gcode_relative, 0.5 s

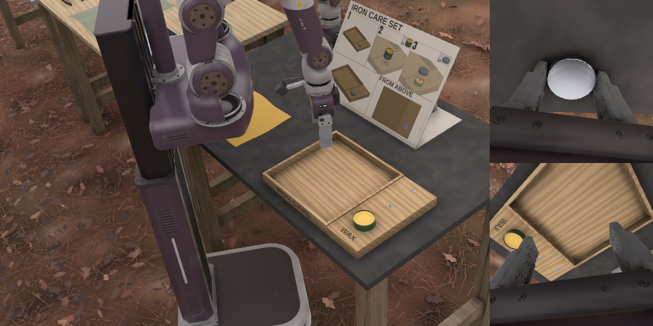R 303 -175 1027, 0 0 -100, 0 100 0, 94. L 456 475 833, 0 0 -100, -35 94 0, 62. Base. Camera 118 -1395 1993, -1 76 -64, 99 -10 -14

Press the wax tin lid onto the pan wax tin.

T2 G91 G1 X0.4 Y0.3 Z1.5 A0.1 B0.1 C0.0 S66.9
